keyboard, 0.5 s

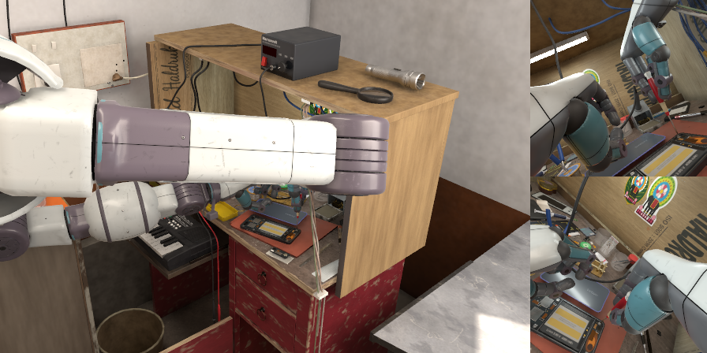R 112 730 1218, -1 100 8, 45 -7 89, 0, tips 21 44 153, 25 70 155, 9 56 79. L 42 762 1287, 71 65 27, -54 75 -39, 0, tips 24 -45 133, 27 -72 135, 9 -54 93. Base. Camera 1592, 1 47 88, 100 -3 0

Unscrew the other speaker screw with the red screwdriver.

R> a2 s2 e52 thumb 1 0 0
